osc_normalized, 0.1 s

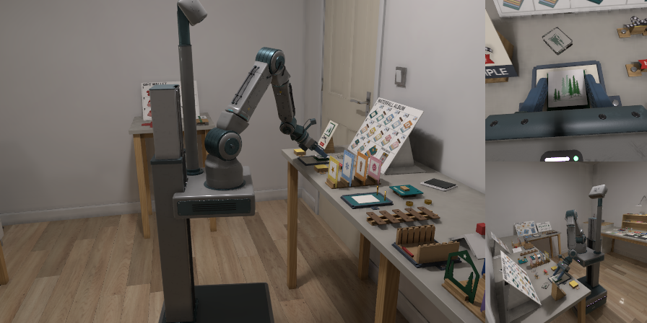R 518 333 35, 74 11 -66, 14 -99 -1, 56. Base. Camera 90 -1500 564, 3 96 -29, 100 -4 -3

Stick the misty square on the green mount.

[0.001, -0.002, -0.021, 0.000, 0.000, 0.000, 0.04, 0.000, 0.000, 0.000]
